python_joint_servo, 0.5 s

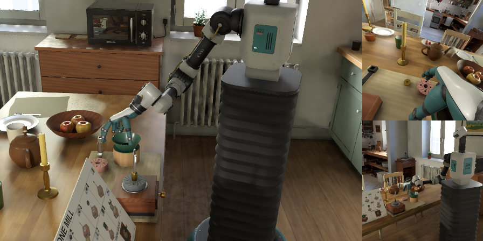R joints -7 31 103 -7 -73 99, 415 -476 163, 37 6 -93, 17 -99 1, 93, tips 15 -7 124, 24 101 125, 6 100 125, -10 40 66, -21 39 60. Torso joints 458. Base. Camera 1683 186 902, -87 -28 -41, -32 95 4
arm.servo_j([-0.128, 0.549, 1.795, -0.121, -1.281, 1.727])
arm.gripper.move(0.093)
arm.move_thumb(0.015, -0.007, 0.124)
arm.move_index(0.024, 0.101, 0.125)
arm.move_middle(0.006, 0.100, 0.125)
arm.move_ring(-0.010, 0.040, 0.066)
arm.move_little(-0.021, 0.039, 0.060)
torso.move(0.458)
base.move(0.000, 0.000, 0.000)

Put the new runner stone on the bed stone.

arm.servo_j([-0.126, 0.545, 1.799, -0.126, -1.285, 1.725])
arm.move_thumb(0.015, -0.008, 0.125)
arm.move_middle(0.006, 0.101, 0.125)
arm.move_little(-0.021, 0.039, 0.059)
base.move(-0.059, -0.057, 0.002)
